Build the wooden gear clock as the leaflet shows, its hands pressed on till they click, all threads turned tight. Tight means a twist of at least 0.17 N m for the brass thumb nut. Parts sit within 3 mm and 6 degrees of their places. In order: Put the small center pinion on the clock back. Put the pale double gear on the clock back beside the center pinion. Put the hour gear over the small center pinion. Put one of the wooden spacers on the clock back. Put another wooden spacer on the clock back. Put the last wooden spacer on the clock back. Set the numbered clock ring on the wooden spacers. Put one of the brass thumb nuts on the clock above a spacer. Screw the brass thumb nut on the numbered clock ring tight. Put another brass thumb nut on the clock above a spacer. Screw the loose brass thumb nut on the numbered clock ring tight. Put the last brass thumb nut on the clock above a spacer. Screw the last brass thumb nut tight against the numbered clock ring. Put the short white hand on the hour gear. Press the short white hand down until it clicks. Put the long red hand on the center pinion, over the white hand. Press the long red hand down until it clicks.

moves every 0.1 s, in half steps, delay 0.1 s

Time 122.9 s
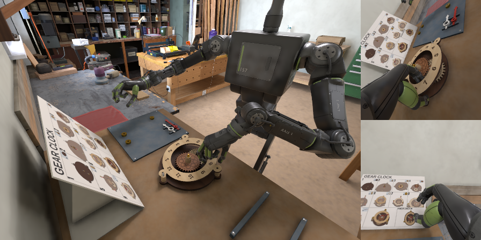C533 R440583412478558421421442479032t515523624i524570626m507570625r490540566l478539559e499576525 L533614361498599486600501490043t515482624i524424625m506424625r490460566l479461559e629590354

hold
L503494500
hold
hold
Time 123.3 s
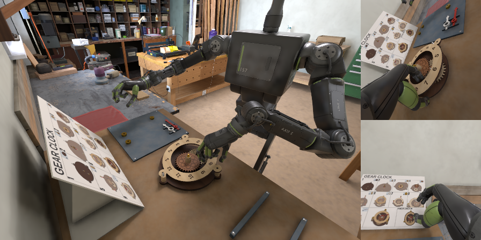C533 R440583412478558421421442479032t515523624i524570626m507570625r490540566l478539559e499576525 L533613361498599486600501490050t515485624i524421625m506420625r490460566l479461559e629590354

R503496500 Lt500499500i500501500m500501500
R503488500506494501500 L502498499502502496500t501496500i500502500
R504478499512488503500 L502496499505504494500t501489499i500505499m500504499r500499498l500500499
R504472502519482506500 L500496500510504493500t500496500i500502500m500502500r499500500l501500500
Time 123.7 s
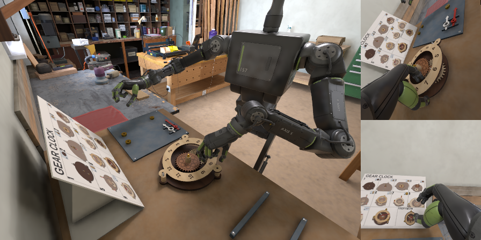C533 R440582412480560422422442475032t515523624i524570626m507570625r490540566l478539559e498574526 L533613361499599487599499489046t515483624i524422625m506421625r490460566l479461559e628590354

R509470506522476506500 L502498499511504492500t500503501i500499501r500500501l500500501
R516472518525474507500 L502496499512504489500i500498501l500500501
R521478529525476507500 L502496499512506489500i500499500
R523486531522480506500 L501496502511506492500
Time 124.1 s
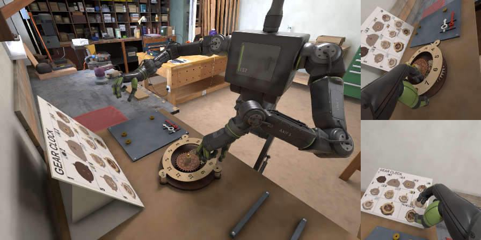C533 R443577415491573432432445451032t515523624i524570626m507570625r490540566l478539559e491547531 L532613361507600495599492485045t515483625i524423626m506423625r490460566l479461560e624587352

R521492529518482504500 L501496502508504494500
R522496526515484504500 L503498500506502495500
R523496525515484504500 L502498499506502495500
R525498524518484504500 L502496499506502495500
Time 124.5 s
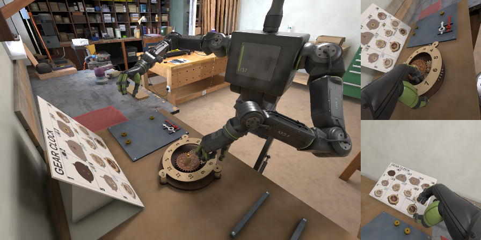C533 R447576422496580441440450437032t515523624i524570626m507570625r490540566l478539559e492537534 L532613361512599501598489482046t515483625i524423625m506423625r490460566l479461560e622586352

R525498524518482504500 L503496500506502495500
R527496527519480506500 L501496502506504495500
R532496533522476506500 L500498500506504495500
R535494537525472507500 L502498499505502496500
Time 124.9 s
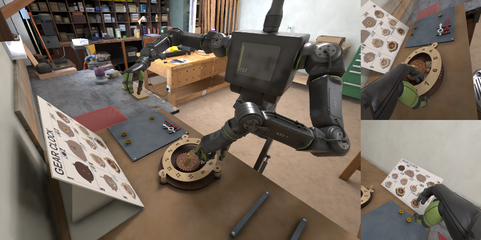C533 R451576427499587451450457425032t515523624i524570626m507570625r490540566l478539559e494533536 L532612361515599505597486480046t515483625i524423625m506423625r490460566l479461560e620585351

R536496535525472507500 L503498500503500498500
R535502534526472508500 L503496500503502498500
R528506531528474507500
R526512528526474505500 L502498499500500500500
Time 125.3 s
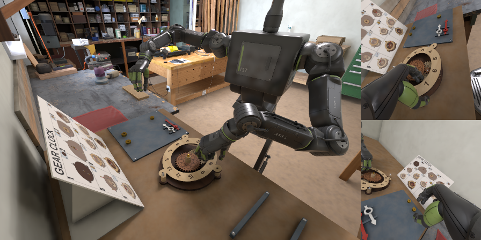C533 R458577437503596471471473408032t515523624i524570626m507570625r490540566l478539559e497528539 L532612361518598507596484478046t515483625i524423625m506423625r490460566l479461560e618584351

R523518525525474507500
R523536525525476507500
R523566525519482506500
R521592522515486504500
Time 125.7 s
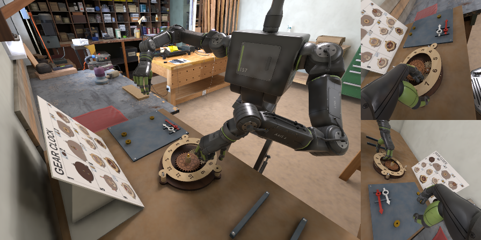C533 R462584442502599487486487402032t515523624i524570626m507570625r490540566l478539559e496529538 L532612361518598507596484479046t515483625i524423625m506423625r490460566l479461560e618584351

R513602510512488503500
R506602501510488503500
R503596498510490503500
R502578499510492503500
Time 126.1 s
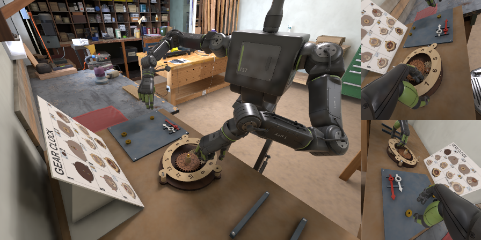C533 R464609444501600497497497400032t515523624i524570626m507570625r490540566l478539559e493538534 L532612361518598507596484479046t515483625i524423625m506423625r490460566l479461560e618585351

R503554500
R503530500504498502500
R503510500
hold
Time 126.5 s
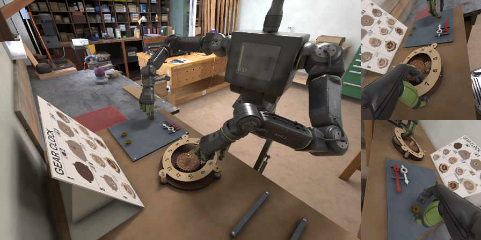C533 R464617444500600500499500400032t515523624i524570626m507570625r490540566l478539559e491542532 L532612361518598507596484479046t515483625i524423625m506423625r490460566l479461560e618585351

hold
hold
L503498500
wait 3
L503500498t500494500i500505500m500505500
hold
Lt500494500i500505500m500505500
Lt500495500i500505500m500505500
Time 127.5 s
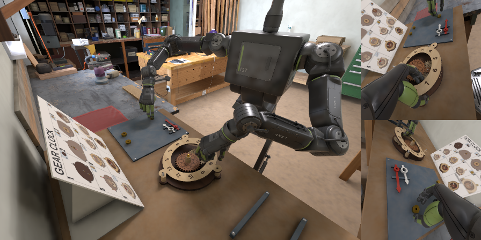C533 R464617444500600500499500400032t515523624i524570626m507570625r490540566l478539559e491542532 L532613361518598507596484479036t515478625i524427625m506427625r490460566l479461560e619585351

Lt500495500i500505500m500505500
Lt500495500i500505500m500505500
Lt500500499i500503500m500499500
Lt501488496i499505498m500505498r500500499l500500499
Lt502475492i499511497m500511496r500500497l500500497
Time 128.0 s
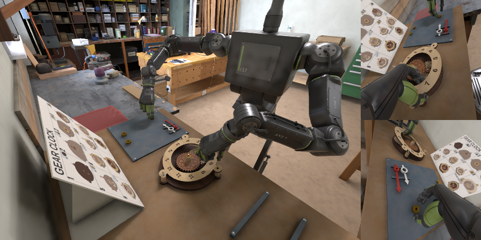C533 R464617444500600500499500400032t515523624i524570626m507570625r490540566l478539559e491542532 L532613361518598507596484479028t515474624i524432625m506432625r490460566l479461560e619585351

Lt503467488i498515495m499515494l501500497
Lr500500497
Li498516495m499515494r500500497l501499498
Ll500500498
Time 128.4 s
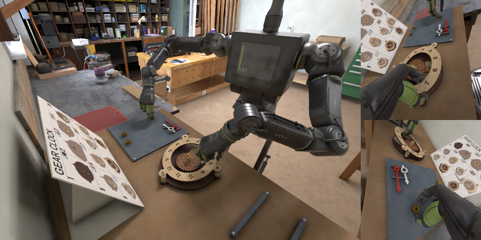C533 R464617444500600500499500400032t515523624i524570626m507570625r490540566l478539559e491542532 L532613361518598507596484479025t515472624i523432625m506432625r490460562l479461556e619585351

Lr500500497l500500498
Ll500500498
L503496500r500500497l500499498
L503490500498498504500
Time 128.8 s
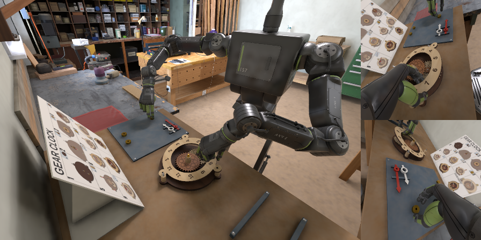C533 R464617444500600500499500400032t515523624i524570626m507570625r490540566l478539559e491542532 L532613361518598507596484479025t515472624i523432625m506432625r491460559l479460553e619585351

L504482499496498508500r499499498l500499498
L506482501496500511500
L504484502496500511500
L504490502496498511500r500498499l500499499
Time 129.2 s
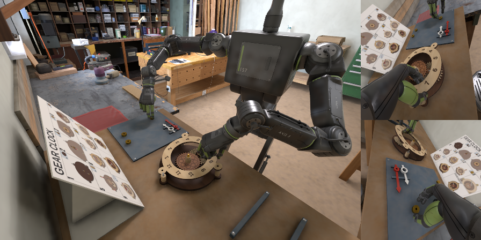C533 R464617444500600500499500400032t515523624i524570626m507570625r490540566l478539559e491542532 L533610361512599504597489479025t515472624i523432625m506432625r490459557l478459552e620585351

L506496501495494514500
L506500501495494514500
L504498502495496514500
L504498502497494510500
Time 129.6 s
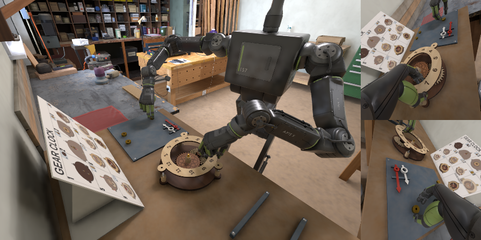C533 R464617444500600500499500400032t515523624i524570626m507570625r490540566l478539559e491542532 L533609361502600501599498483025t515472624i523432625m506432625r490457556l478458551e626587352

L503500500498492504500
L502504503500492503500
L502504503498490501500
L504504502500490500500
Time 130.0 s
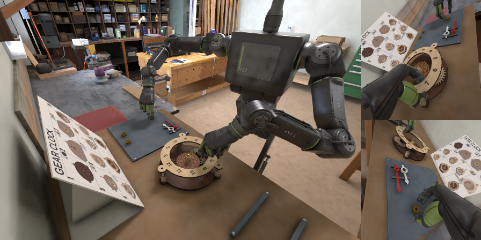C533 R464617444500600500499500400032t515523624i524570626m507570625r490540566l478539559e491542532 L533610361500600500599500490025t515472624i524432625m506432625r490457556l478458551e627589353

L502502503500492500500
L501502502500494500500
L501502502500496500500
L503500500
